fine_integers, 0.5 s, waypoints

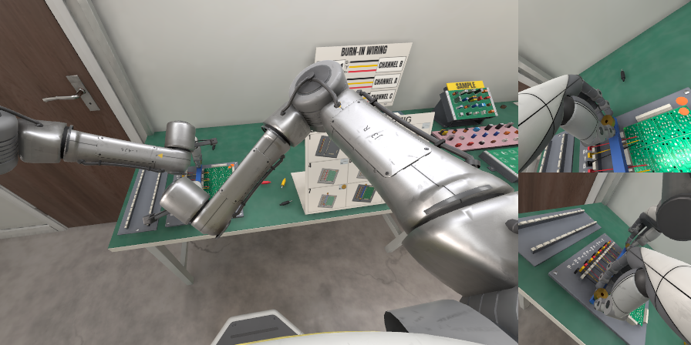R 488 144 45, -1 0 -100, 98 18 0, 16, tips 16 32 134, 26 64 135, 7 65 135, -11 47 60. L 708 144 44, 0 0 -100, -98 -19 0, 16, tips 16 -33 134, 26 -65 135, 7 -65 134, -11 -47 60. Base. Camera 131 -11 598, 66 -10 -75, -15 -99 0
48849,14365,4470,-20113,-24042,-6,1588,1553,3213,13413,2616,6378,13481,701,6463,13492,-1075,4696,6030,70766,14385,4402,24182,-20034,-73,1582,1564,-3303,13447,2626,-6503,13457,704,-6507,13420,-1078,-4704,6018,0,0,0

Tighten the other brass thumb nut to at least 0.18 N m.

48771,14431,4471,-21195,-23192,-22,1620,1542,3159,13334,2620,6462,13478,642,6496,13507,-1073,4633,6041,70718,14562,4457,23202,-21198,29,1589,1551,-3235,13372,2635,-6568,13394,734,-6546,13434,-1076,-4641,6029,4,-12,-3
